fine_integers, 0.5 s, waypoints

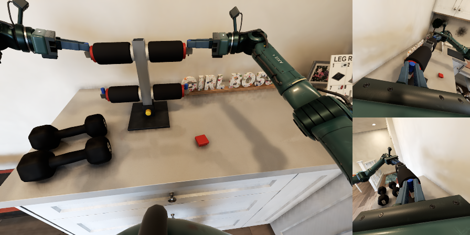R 664 -130 314, 28 96 -5, 96 -28 1, 14. L 664 230 315, 40 -88 -26, -91 -42 -1, 14. Base. Head -7 40. Camera 114 -10 441, 76 -9 -64, -12 -99 0
66366,-12976,31394,-14533,-11007,-14005,1358,66375,22980,31456,17474,-11315,13455,1358,0,0,0,-1201,6988

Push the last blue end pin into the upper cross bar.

66362,-13018,31104,-14635,-11007,-13906,0,66380,22981,31159,17456,-11392,13420,0,1,-37,-5,-1209,6987
